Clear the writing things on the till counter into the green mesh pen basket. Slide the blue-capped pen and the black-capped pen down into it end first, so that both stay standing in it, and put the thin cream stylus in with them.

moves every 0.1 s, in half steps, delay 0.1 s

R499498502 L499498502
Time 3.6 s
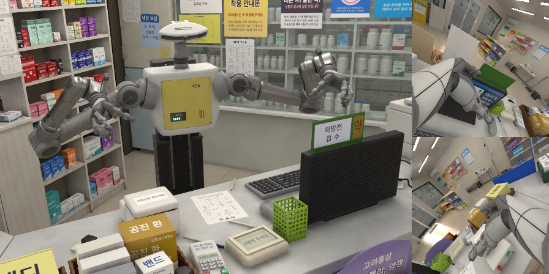C521 R426610574583537459454507412104t509490633i525612635m507613635r489613631e333647637 L604601608440544433424496565104t509510633i525388635m507387635r489387631e618638726

R499494502 L499494502
R499486502e500488500 L499486502e501488498
R497474501e501476503 L499474502e500476500
R497462503e501464503 L499462504e500462500
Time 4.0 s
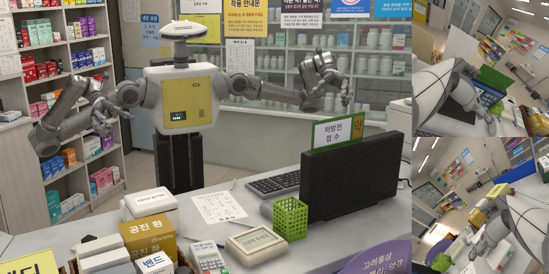C521 R426608573584537459454507412104t509490633i525612635m507613635r489613631e333646636 L604599608440544433424496565104t509510633i525388635m507387635r489387631e618637726

R499452504e499454497 L499452504e503454499
R499442502e499444491 L499442504e503446497
R499444502e498446493 L499444502e503446497
R499452502e501454498 L497450501e501452498
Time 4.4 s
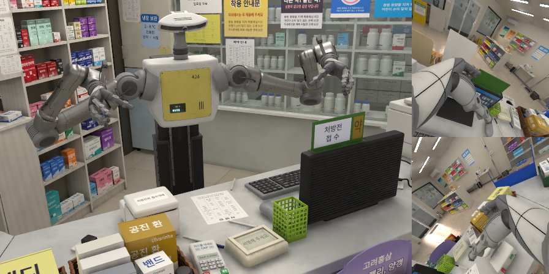C521 R425598573583537459454506412104t509490633i525612635m507613635r489613631e333636636 L604589608440544433424496565104t509510633i525388635m507387635r489387631e618627726

R499454504e500454500 L497452501e501454498
R499454504e500454500 L499452502e501454498
R499454502e500456500 L499452504e501454498
R499456502e502458501 L499454504e500456500
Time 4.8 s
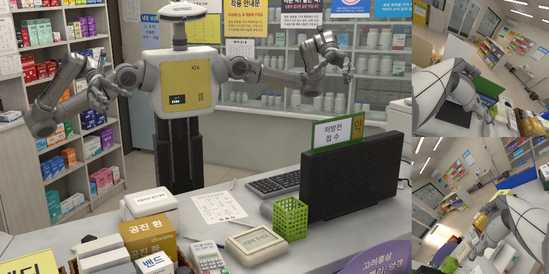C521 R426588574583537459454506412104t509490633i525612635m507613635r489613631e332626635 L604579608440544433424496565104t509510633i525388635m507387635r489387631e619617726

R497452501e500456500 L499454502e500454500
R497452501e501454498 L499452502e501454498
R499452502e501454498 L499452502e501454498
R499454504e500454500 L499454504e500454500
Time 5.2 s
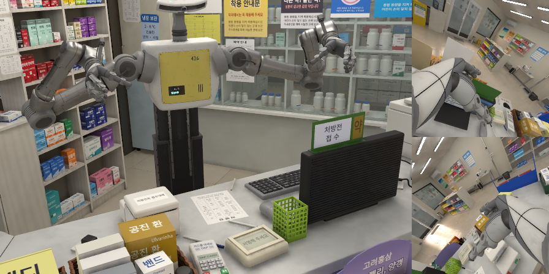C521 R425578573583537459454507412104t509490633i525612635m507613635r489613631e333616635 L604570608440544433424496565104t509510633i525388635m507387635r489387631e619608726

R499456504e499458502 L499456504e500456500
R499458504e501460503 L497458503e500458500
R499466502e502466505 L497464501e497462501
R497476501e502476507 L499474502e497474501
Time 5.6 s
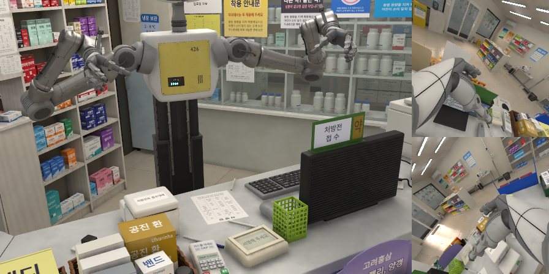C521 R426569574583537459454506412104t509490633i525612635m507613635r489613631e333607636 L604561608440544433424496565104t509510633i525388635m507387635r489387631e618599726

R497488501
hold
hold
hold
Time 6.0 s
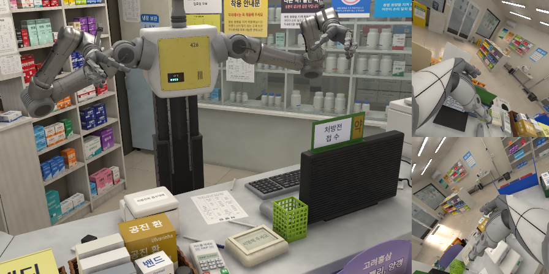C521 R425568573583537459454507412104t509490633i525612635m507613635r489613631e333605637 L604559608440544433424496565104t509510633i525388635m507387635r489387631e618596726

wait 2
R499498504i499500500m500495500r500499500
Ri496500500m499469495r499481501
Ri494500500m499443473r499449488
Ri493500499m500445454r500434456
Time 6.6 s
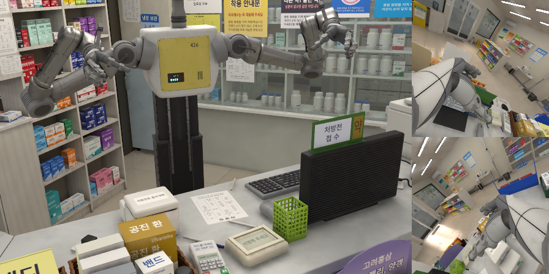C521 R425568574583537459454506412101t509490633i524612635m506603635r488608632e333604637 L604559608440544433424496565104t509510633i525388635m507387635r489387631e618595726

Rm501468453r501453446
Rm501490476r502482458
Rm501497492
Rm500499495r501499493
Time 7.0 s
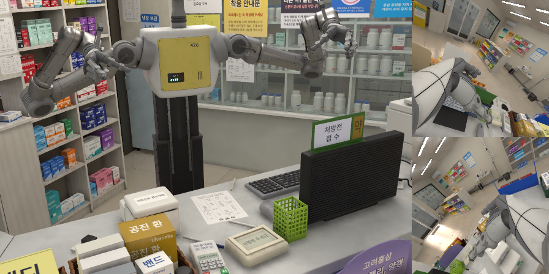C521 R425568574583537459454507412072t509490633i517608636m507548585r489543580e333604637 L604559608440544433424496565104t509510633i525388635m507387635r489387631e618595726

R500498500501498498500t501503501i500501500r500501495
R513504488515490495500t501507501i500498500
R527512472529480489500t502510501i500495500
R531518467544476478500t502511500i500491500
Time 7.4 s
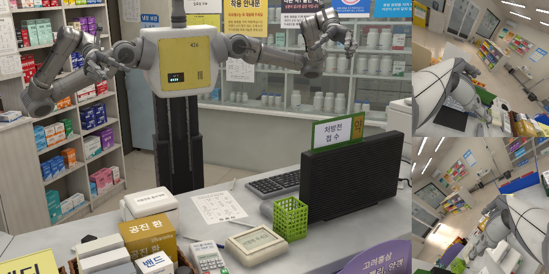C521 R427568573585537463456511411068t509493634i517607636m507547580r489544572e333604635 L604559608440544433424496565104t509510633i525388635m507387635r489387631e618595726

R526522469553480466500t502509500i500490500
R522522476556484458500t502509498i500490497
R522520480556488457500t502509494i499490493
R521518482556490457500t502510491i499490490
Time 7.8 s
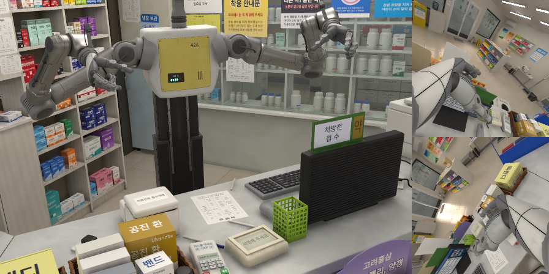C521 R433572567596525488476549416049t511506634i517595635m507547580r489544571e337606628 L604559607440544433424496565104t509510633i525388635m507387635r489387631e618595726

R521520484556492458500t503510490i500491491e544550480
R523522485557492459500t502510493i501491494
R524524485559492460500t502510497i501491498
R524524485559494460500i501490499
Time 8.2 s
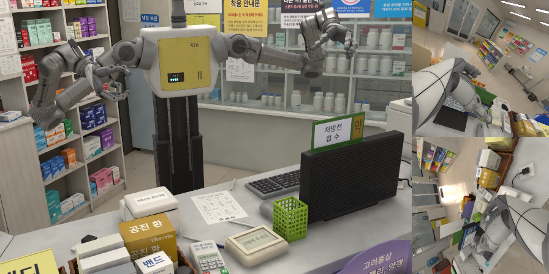C521 R438575563600497499502582443029t514519623i517582624m507547580r489544571e346616624 L604559608440544433424496565104t509510633i525388635m507387635r489387631e618595727

R522524487559496460500i501495500
R524522487559496462500t501503500i501495500
R524524487560496464500t500503500i500496500
R526524488562496465500t501504500i500496500
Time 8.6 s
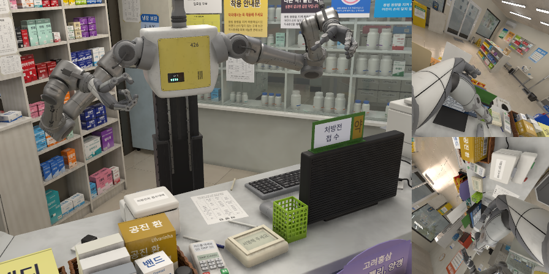C521 R443579560595470496529594483018t516526622i518573624m507547580r489544571e355626623 L604559608440544433424496565104t509510633i525388635m507387635r489387631e618595727

R526524486562498465500t501505500
R526524486564498466500t500506498i501494498r500500499
R526526486563498467500t500501500i500499500r500499500
R524526485564498470500t500501500e551542512
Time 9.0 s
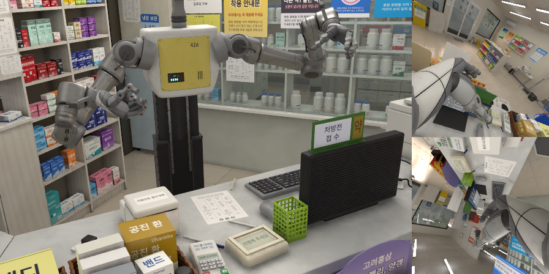C521 R449584555584451477554578530009t517532622i518567623m507547580r489544571e366637625 L604559608440544433424496565104t509510633i525388635m507387635r489387631e618595727

R525526484564498470500e550540514
R527526484566500471500i500501500
R528528482565500473500
R526528482565500473500
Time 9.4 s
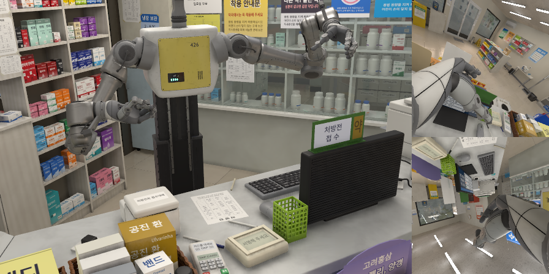C521 R454589551575450456566548557009t517532622i518569624m507547580r489543571e374643628 L604559608440544433424496565104t509510633i525388635m507387635r489387631e618595727

R526528480566502475500
R526530480566502475500
R526530480566502475500
R527532478568504476500
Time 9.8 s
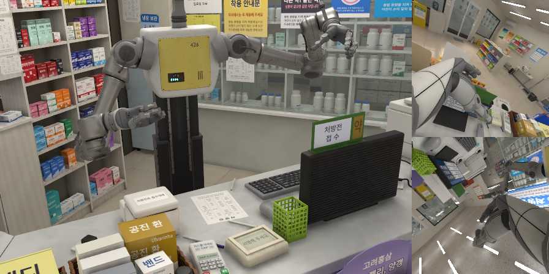C521 R460596545566463434571504570009t517532622i518569623m507547580r489543571e380648631 L604559608440544433424496565104t509510633i525388635m507387635r489387631e618595727

R527534478568504478500
R527536478566506477500
R527538478566508477500
R526540480568508476500
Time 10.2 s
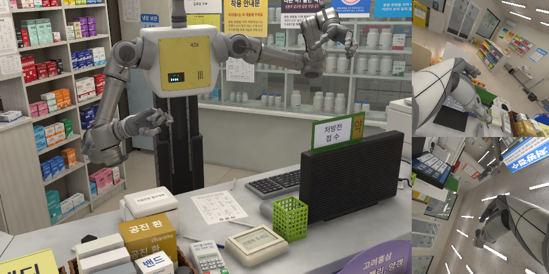C521 R466605540560489421570459559009t517532622i518569623m507547580r489543571e385651634 L604559608440544433424496565104t509510633i525388635m507387635r489387631e618595727

R526544480566510475500
R526548482565512475500
R526550482565514475500
R523554483563518474500
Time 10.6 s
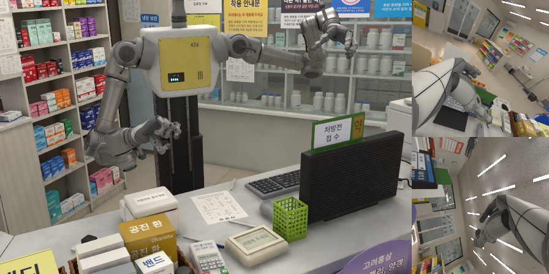C521 R472615535555518419562426525009t517532622i518569623m507547580r489543571e386652636 L604559608440544433424496565104t509510633i525388635m507387635r489387631e618595727

R523556483563520472500
R523560485561524471500
R521560484559528472500
R519562483558532474500e512496479
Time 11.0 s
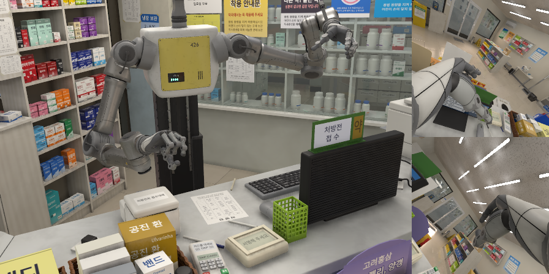C521 R478629531551544426545413480009t517532622i518569623m507547580r489543571e387652635 L604559608440544433424496565104t509510633i525388635m507387635r489387631e618595727

R519564483558534476500e522496476
R517564483556540480500e539500476
R515564482556542486500e560504475
R514564484556544493500e577506475
